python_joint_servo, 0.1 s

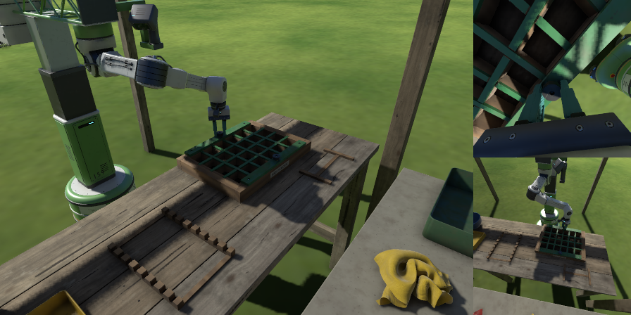R joints 9 96 -113 119 84 -67 -27, 693 294 81, 0 0 -100, -68 -73 0, 31. Torso joints 476. Base. Camera 1590 -637 748, -55 64 -53, 77 64 -2
arm.servo_j([0.154, 1.670, -1.980, 2.075, 1.459, -1.167, -0.473])
arm.gripper.move(0.031)
torso.move(0.476)
base.move(0.000, 0.000, 0.000)

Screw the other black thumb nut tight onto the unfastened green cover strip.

arm.servo_j([0.165, 1.650, -1.957, 2.076, 1.452, -1.195, 0.011])
arm.gripper.move(0.000)
torso.move(0.474)
